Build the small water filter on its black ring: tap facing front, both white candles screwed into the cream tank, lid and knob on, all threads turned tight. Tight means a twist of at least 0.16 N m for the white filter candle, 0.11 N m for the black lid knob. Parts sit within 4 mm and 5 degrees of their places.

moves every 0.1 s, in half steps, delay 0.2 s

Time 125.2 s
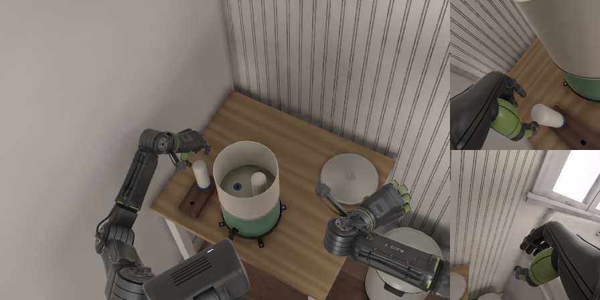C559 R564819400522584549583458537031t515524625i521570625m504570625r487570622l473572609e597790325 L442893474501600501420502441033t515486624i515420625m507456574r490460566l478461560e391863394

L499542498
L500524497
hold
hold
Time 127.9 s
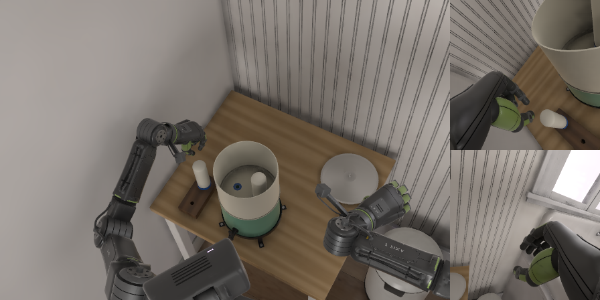C559 R564819400522585549583458537031t515524625i521570625m504570625r487570622l473572609e597790325 L443877472500600501421500439002t515465625i516440626m506456574r491460566l479461560e391859398

Lt500496500
L499502498t500511500i499492500
L497518500t500524500i499479500
L496538501t500525500i499478500
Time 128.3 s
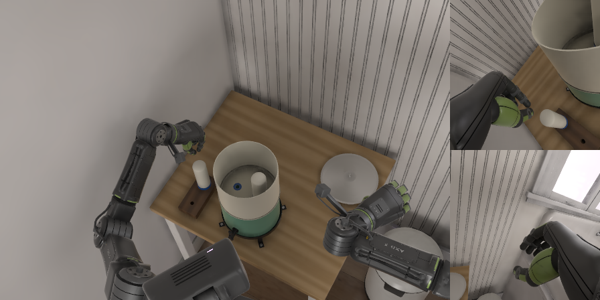C559 R564819400522584549583458537031t515524625i521570625m504570625r487570622l473572609e597789325 L443878472500600501421500439000t515460625i516445626m506456574r491460566l479461560e391859397

L495554504500502500500i499483500
L495558504
L494546502502502499500
L496530501
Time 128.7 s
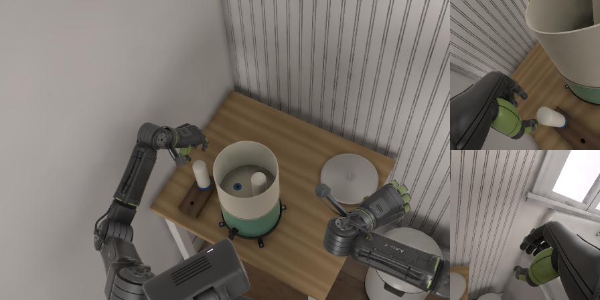C559 R564819400522584549583458537031t515524625i521570625m504570625r487570622l473572609e597789325 L442887473500600501420500440031t515485625i515422626m506456574r491460566l479461560e391862395

L497512500
hold
hold
L500520497
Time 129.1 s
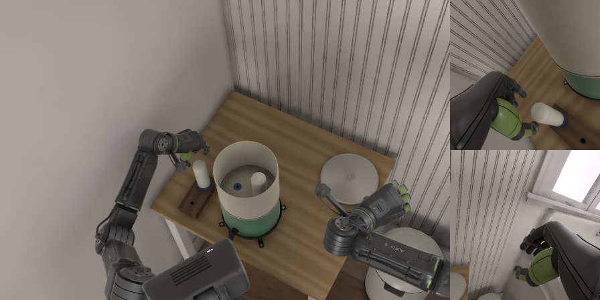C559 R564819400522584549583458537031t515524625i521570625m504570625r487570622l473572609e597789325 L441893473500600501420501440033t515486625i515420626m506456574r491460566l479461560e391863394

L500544497
L500550497498502501500
L500540497
L500524497
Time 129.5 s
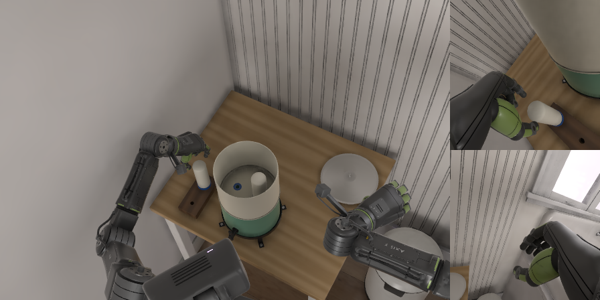C559 R564819400522584549583458537031t515524625i521570625m504570625r487570622l473572609e597789325 L441899473500600501420501440033t515486625i515420626m506456574r491460566l479461560e392865392

hold
hold
hold
Lt500494500i500506500
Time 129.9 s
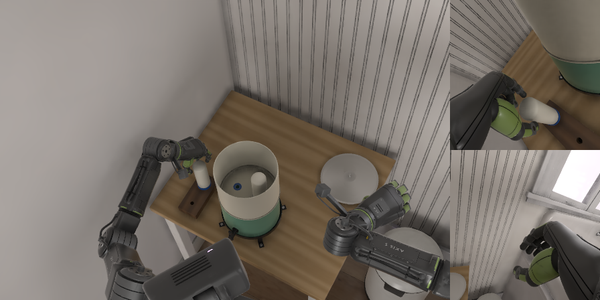C559 R564819400522584549583458537031t515524625i521570625m504570625r487570622l473572609e597789325 L441904473500600501419500441033t515486625i515420626m506456574r491460566l479461560e393866392

hold
Lt500494500i500506500
Lt500496500i500507500
Lt500500499i500503499
Lt500492499i501511498m500500499r500500499l500500499
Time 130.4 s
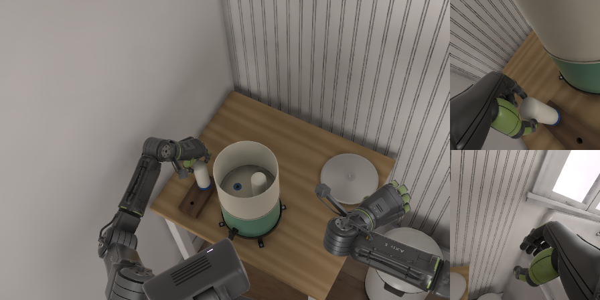C559 R564819400522584549583458537031t515524625i521570625m504570625r487570622l473572609e597789325 L441904473500600501419500441025t515481625i515425626m506456574r491460566l479461560e393866392

Lt501482496i502519495m500500497r500500497l501500497
Lt502475494i503523493
Li503522494m500500497r499500497
Lt502476494i503523494m500500497r499500497l501500497
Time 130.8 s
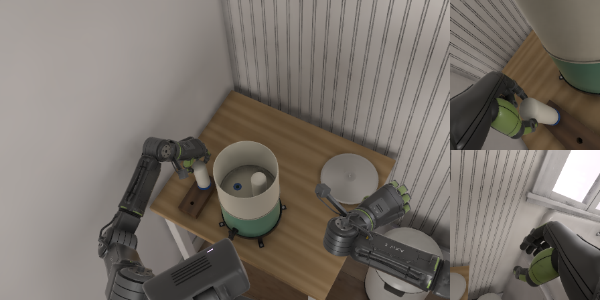C559 R564819400522584549583458537031t515524625i521570625m504570625r487570622l473572609e597789325 L441904473500600501419500441023t515480624i515428625m506456572r491460563l479461557e393866392

Lm500500497
Lm500500497r500500497
Lm500500497r500499497l500500498
L499482498
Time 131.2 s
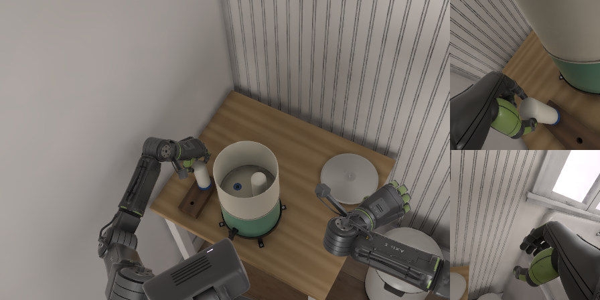C559 R564819400522584549583458537031t515524625i521570625m504570625r487570622l473572609e597789325 L441904473500600501419500441023t515480624i515428625m506456568r490460560l479461555e393866392

L500452497m500500497r500499497l500499498
L503418498502498499500
L504396495
L508388491500498500500m500499498r500499499l500499499
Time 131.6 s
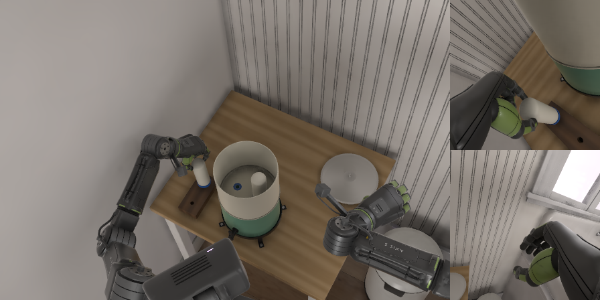C559 R564819400522585549583458537031t515524625i521570625m504570625r487570622l473572609e597789325 L441895473500600501420500440023t515480624i515428625m506456565r490459557l479460552e391864393

L512388489500496500500
L515390486500496500500
L515390486500494500500r499499499l500499499
L515390486500494500500
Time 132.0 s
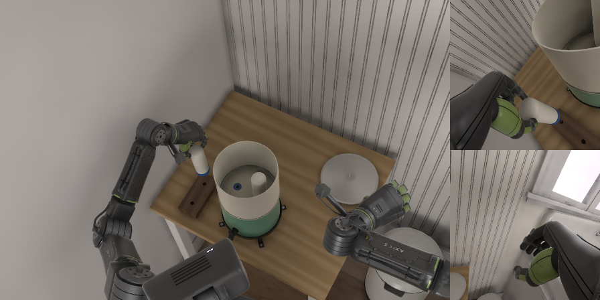C559 R564819400522584549583458537031t515524625i521570625m504570625r487570622l473572609e597789325 L443874472500600501421501439023t515480624i515428625m506455563r490458556l478459551e390859397

L516390485500496500500
L516390485500496500500
L516388485500494500500
L518388484500494500500
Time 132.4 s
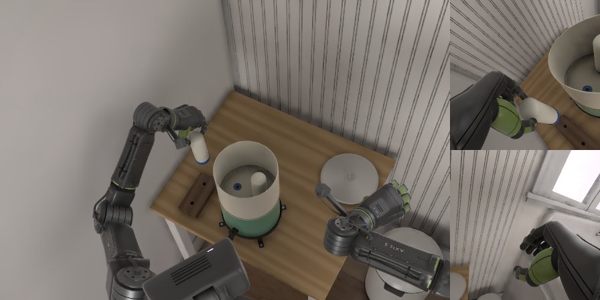C559 R564819400522584549583458537031t515524625i521570625m504570625r487570622l473572609e597789325 L447848469500600501424501436023t515480624i515428625m506455563r489457556l478458551e394847407

L520390483500494500500e509422536
L526396478500492500500e492408529
L534402469500488500500e495408524
L553422458500484500500e503420518
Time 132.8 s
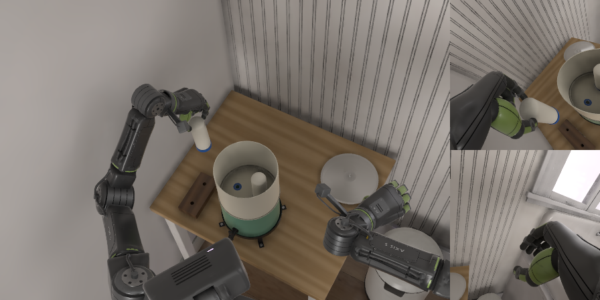C559 R564819400522585549583458537031t515524625i521570625m504570625r487570622l473572609e597789325 L451828466500600501426501432023t515480624i515428625m506455563r489457556l478458551e397837413

L572452446500478500500e510438513
L577494442500476497500e520468510
L570536447500478497500e522504506
L550570463500484500500
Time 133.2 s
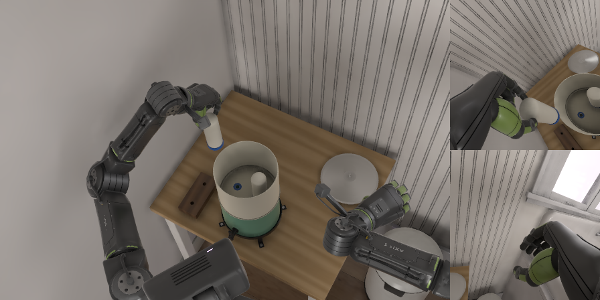C559 R564819400522584549583458537031t515524625i521570625m504570625r487570622l473572609e597789325 L463815457499600501436500423023t515480624i515428625m506455563r489457556l478458551e397819417

L524592479500490500500
L507590492
L498572497
L498544497
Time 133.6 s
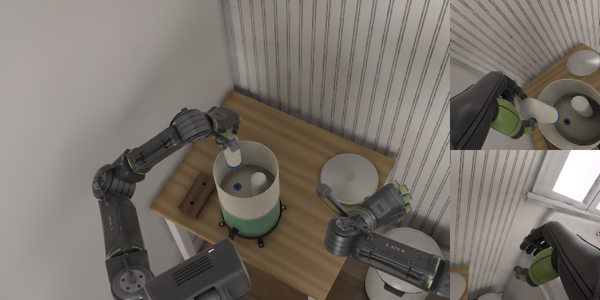C559 R565819400521585549583458537031t515524625i521570625m504570625r487570622l473572609e597789325 L473831450499600501445500417023t515480624i515428625m506455563r489457556l478458551e398824417

L499516498
L500500497
hold
hold
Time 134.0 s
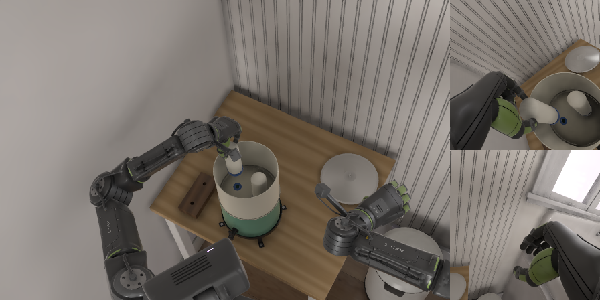C559 R564819400522584549583458537031t515524625i521570625m504570625r487570622l473572609e597789325 L473840450499600501445501417023t515480624i515428625m506455563r489457556l478458551e395831414

L498520497
L496544495
L495566494
L495576494
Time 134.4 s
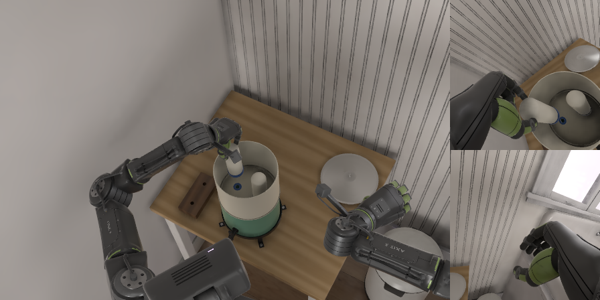C559 R565819400522584549583458537031t515524625i521570625m504570625r487570622l473572609e597789325 L473843450499600501445500417023t515480624i515428625m506455563r489457556l478458551e395832414

L495568494
L496548495
L499522496
L500504497
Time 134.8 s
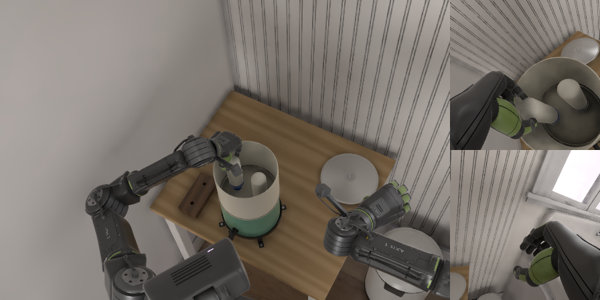C559 R564819400522585549583458537031t515524625i521570625m504570625r487570622l473572609e597789325 L472858449499600501445500417023t515480624i515428625m506455563r489457556l478458551e391839410

hold
hold
L499502498
L499508498
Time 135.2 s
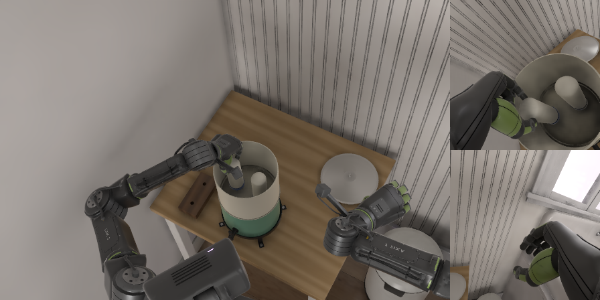C559 R564819400522584549583458537031t515524625i521570625m504570625r487570622l473572609e597789325 L472860449499600501445500417023t515480624i515428625m506455563r489457556l478458551e390841409

L499512498
L499510498
L499506498
L500506497
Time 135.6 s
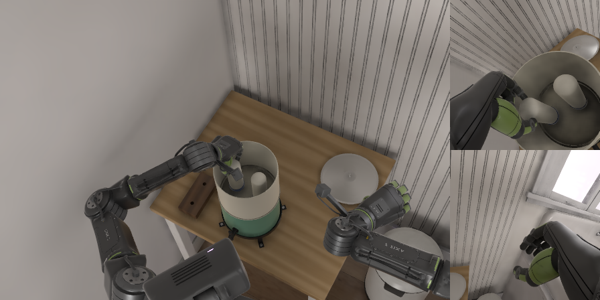C559 R564819400522585549583458537031t515524625i521570625m504570625r487570622l473572609e597789325 L472863449499600501445500417023t515480624i515428625m506455563r489457556l478458551e390842408

hold
hold
hold
L499498498500516500500
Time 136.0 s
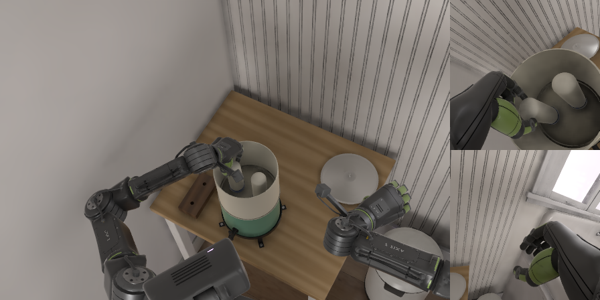C559 R564819400522585549583458537031t515524625i521570625m504570625r487570622l473572609e597789325 L472864449499600501445500417023t515480624i515428625m506455563r489457556l478458551e390842408

L500500500498544501500
L498504501498562501500
L500504500500568500500
L500504500500570500500
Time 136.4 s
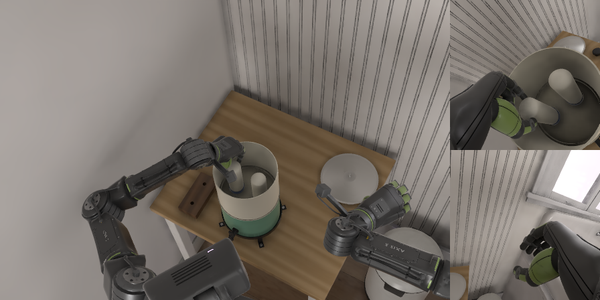C559 R564819400522584549583458537031t515524625i521570625m504570625r487570622l473572609e597789325 L472865449498600500429499430023t515480624i514428626m506455563r489457556l478458551e388842407

L498504501498570501500
L498504501498570501500
L500504500498570501500
L500504500500556500500t499477494
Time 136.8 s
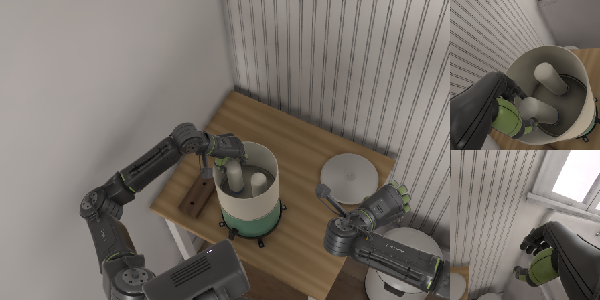C559 R564819399522584549583458536031t515524625i521570625m504570625r487570622l473572609e597789325 L472865450499600501403499474023t517480624i515428625m506455563r489457556l478458551e387839408

L499504498500528500500
hold
hold
L499496498500500500500
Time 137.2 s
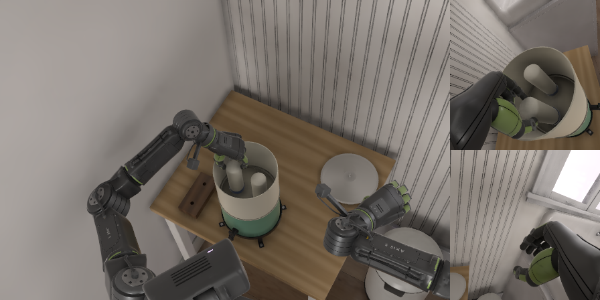C559 R564819400522585549583458537031t515524625i521570625m504570625r487570622l473572609e597790325 L472865450499600501400499506023t517480624i515428626m506455563r489457556l478458551e392839410

hold
Lt498477494
hold
hold
hold
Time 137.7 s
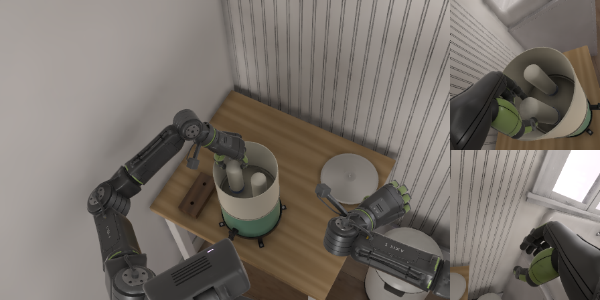C559 R564819400522585549583458537031t515524625i521570625m504570625r487570622l473572609e597789325 L472865450499600501400499506023t516480624i515428626m506455563r489457556l478458551e392839410

hold
L499496498
hold
L499500498t500489498i502511498
L499504498t500501500i500499500
L497504500500502500500t500502500i500498500
L497504500t500504500i500496500
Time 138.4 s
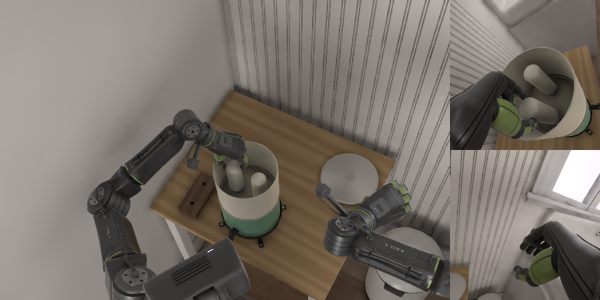C559 R564819400522584549583458537031t515524625i521570625m504570625r487570622l473572609e597789325 L472865450499600501400499506023t515480624i515428626m506455563r489457556l478458551e392839410

Lt500507500i500493500m500501503r500501502l500501502
Lt500505500m500501507r500501504l500501503
L500480497i500497500m500502507r501503505l501502506
L500450497500498500500m500500506r500501506l501501504
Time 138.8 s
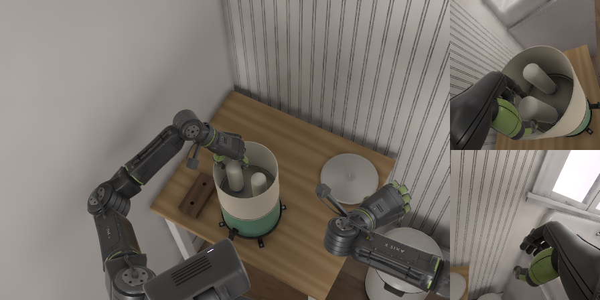C559 R565819400522584549583458537031t515524625i521570625m504570625r487570622l473572609e597789325 L472866450499600501400499507030t515484624i515423626m506456563r489458556l478458551e392839410

L509424496499496498500i500501500m500500505r500500504
L524410495496494498500r500500504l500500502
L541406494495490496500t500499500r500500502
L556410495494488495500r500500502l500500502
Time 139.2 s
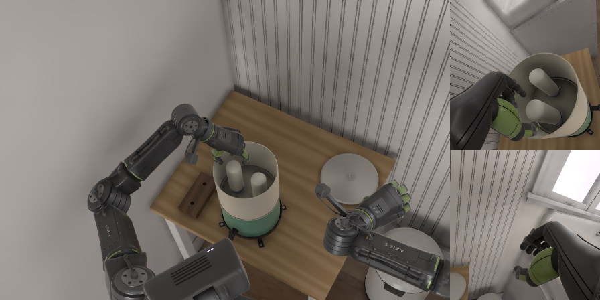C559 R564819400522584549583458537031t515524625i521570625m504570625r487570622l473572609e597789325 L473857450500600501400500505034t515487624i515420626m506457572r490460563l478460556e393836412

L564416495494486495500m500500501r500500502
L565416494494484495500
L564416492492484493500l501500501
L564416492492486493500
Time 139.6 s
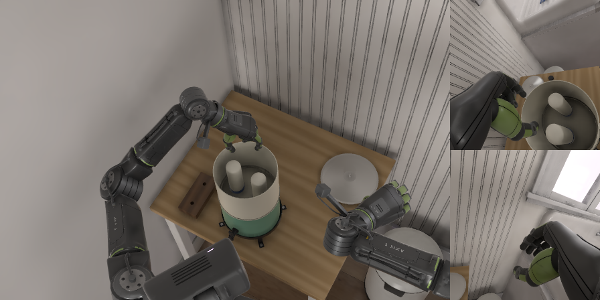C559 R565819400522585549583458537031t515524625i521570625m504570625r487570622l473572609e597789325 L486835449504600495400503495033t515486624i515420626m506457574r490460566l478460558e408825419

L562416493494486492500l501501501
L562416493494486492500
Re502500499 L562416493494484492500e558440501
L564416492494484492500e555436496
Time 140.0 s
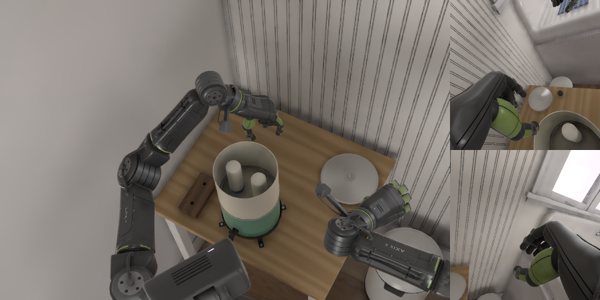C559 R565819400522584549583458537031t515524625i521570625m504570625r487570622l473572609e597789325 L500817448510599490402508484033t515486624i515420626m506457574r490460566l479461559e421814421

L562416493496486491500e561440492
L562416493497486492500e564438485
L561416492497484492500
L560418493496484491500
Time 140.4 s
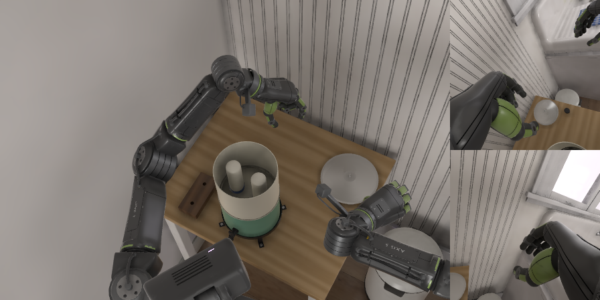C559 R565819399522585549583458537031t515524625i521570625m504570625r487570622l473572609e597789325 L513801447515598487404512474033t515486624i515420626m506457574r490460566l479461560e430804421

L550432493496488491500
L536448495498492494500
L518468497499494496500
L503486498
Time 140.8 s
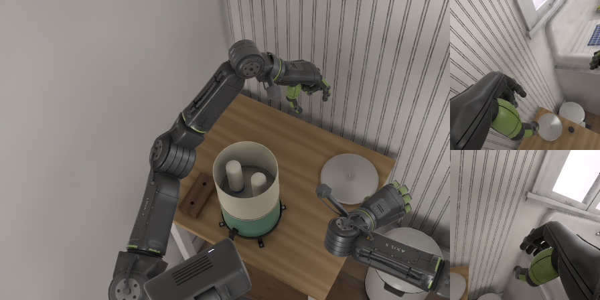C559 R565819399522584549583458536031t515524625i521570625m504570625r487570622l473572609e597789325 L527785446522596486408516464033t515486624i515420626m506457574r490460566l479461560e443790416

hold
hold
hold
hold
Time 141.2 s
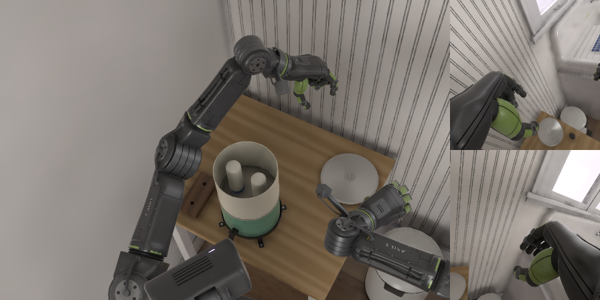C559 R565819399521584549583458537031t515524625i521570625m504570625r487570622l473572609e597789325 L530781446524596486409517461033t515486624i515420626m506457574r490460566l479461560e446787414

hold
L495500496
hold
hold
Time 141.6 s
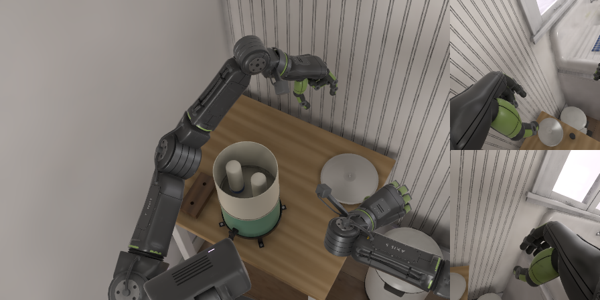C559 R565819399521584549583458537031t515524625i521570625m504570625r487570622l473572609e597789325 L530781446524596486409517461033t515486624i515420626m506457574r490460566l479461560e446787414

hold
hold
B501501500
B505507500
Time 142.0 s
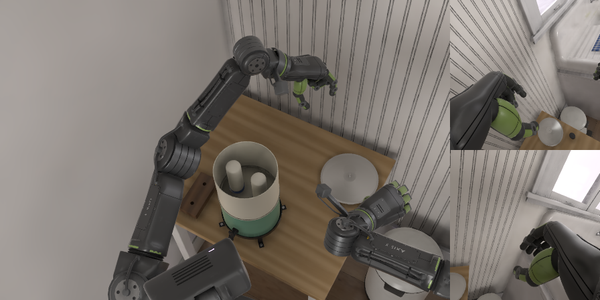C559 R565819400521584549583458537031t515524625i521570625m504570625r487570622l473572609e597789325 L529781446524596486409517461033t515486624i515420626m506457574r490460566l479461560e446787414

B513518500
B522530500
B530540500
B534546500
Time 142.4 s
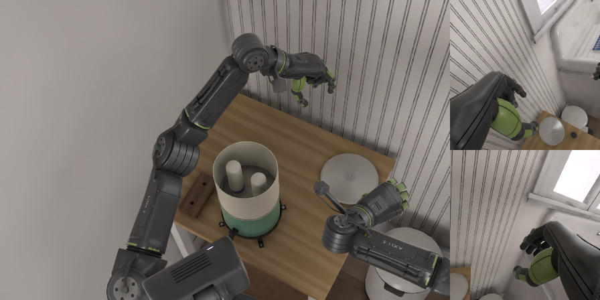C559 R563819403521584550583458536031t515524625i521570625m504570625r487570622l473572609e594789329 L527780448524596487409517462033t515486624i515420626m506457574r490460566l479461560e444787417

B535548500
B533545499
B529539499
B523530500
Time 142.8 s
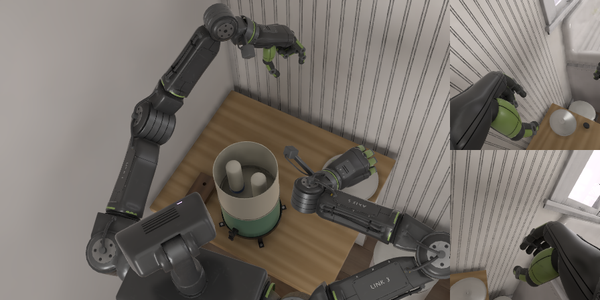C559 R546819429522585548583458537031t515524625i521570625m504570625r487570622l473572609e579789353 L510782476525596485410517461033t515486624i515420626m506457574r490460566l479461560e428787442

B515520500
hold
hold
hold
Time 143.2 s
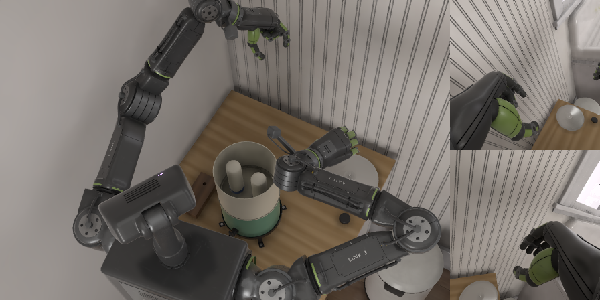C559 R540819439522585549583458536031t515524625i521570625m504570625r487570622l473572609e573789362 L504781485525596485409518461033t515486624i515420626m506457574r490460566l479461560e422787452

hold
hold
hold
hold
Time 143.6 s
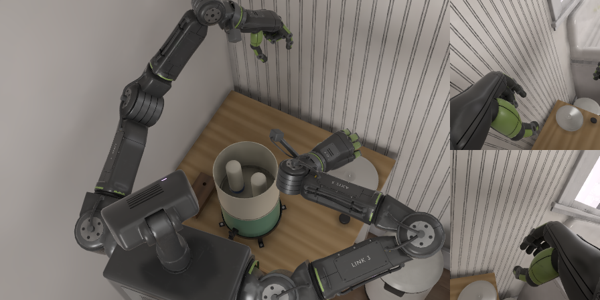C559 R541819436521584549583458536031t515524625i521570625m504570625r487570622l473572609e573789362 L506781482524596486409517462033t515486624i515420626m506457574r490460566l479461560e422787452

hold
hold
hold
L498498497
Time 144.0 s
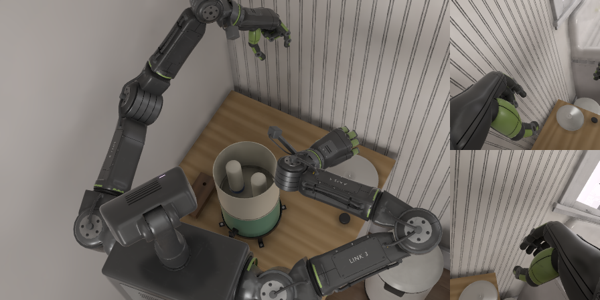C559 R541819438522585549583458536031t515524625i521570625m504570625r487570622l473572609e573789362 L505781484524596486409517461033t515486624i515420626m506457574r490460566l479461560e422787452

Rt500496501i500505502m500496498r500499500
Rt500485502i498517503m500483486r501487493l501494499
Rt500473501i496525501m501477469r502474477l504480490
Rt500470498i494529497m502481460r502471457l507466469
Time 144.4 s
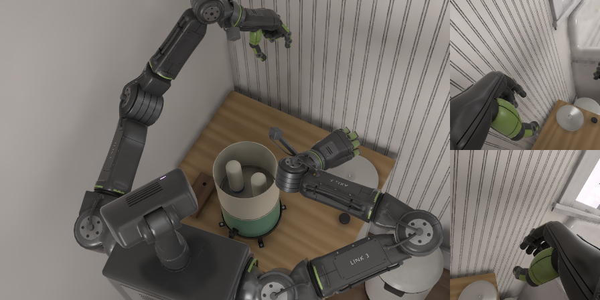C559 R541819437522584549583458536034t515522625i521573626m504567624r487570621l473572609e573789362 L506781483524596486409517461033t515486624i515420626m506457574r490460566l479461560e422787452

Rt500478496m502491465r503484453l504474459
Rm501497484r501496469l503489463
Rm500498493r499502489l501500480
Ri500501500m500499496r500501497l500501493
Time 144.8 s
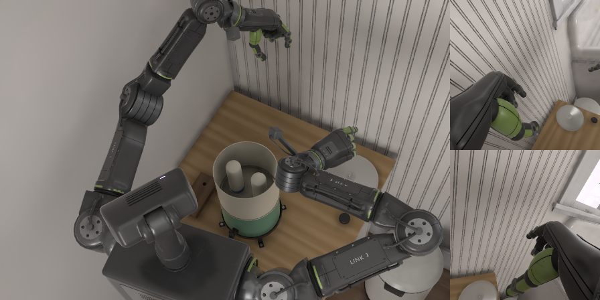C559 R541819437522585549583458536069t515491624i515604624m506544580r490539573l478538573e573789362 L506781483524596486409517461033t515486624i515420626m506457574r490460566l479461560e422787452

Rm500500496r500500498l501500498
Rl500500498
hold
R490500500498498501500t500515502i500491502l500500499
R477506502496492501500t500517502i500489502
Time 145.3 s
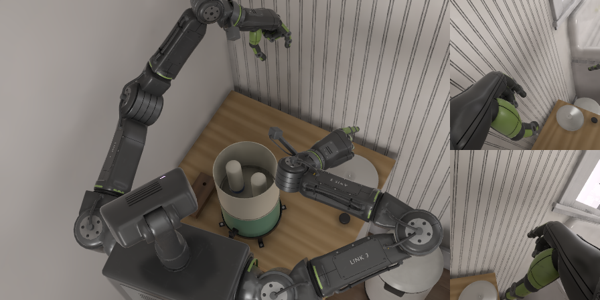C559 R541819437522584549583458536072t515488623i515606624m506544575r490541566l479539560e573789362 L506781484524596486409517461033t515486624i515420626m506457574r490460566l479461560e422787452

R458514507492486503500t500515501i500488501
R436522511486478505500t500511500i500489500
R421528514484474505500t500510500i500490500
R416532515481472504500t500506500i500489500e477492550
